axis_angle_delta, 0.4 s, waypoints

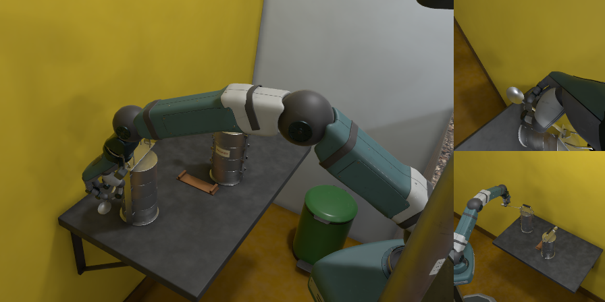R 434 578 216, -7 -23 -97, 46 86 -23, 0, tips 18 37 107, 19 52 108, 6 44 65. Base. Camera -357 584 964, 75 -27 -60, -27 -96 9

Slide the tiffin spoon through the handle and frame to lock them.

position: 5.5 -1.4 0.3; rotation: 0.73 -0.36 -0.59 13.0; thumb: 0.0 0.4 -0.2; index: 0.1 -0.3 -0.2; middle: 0.0 0.0 0.0
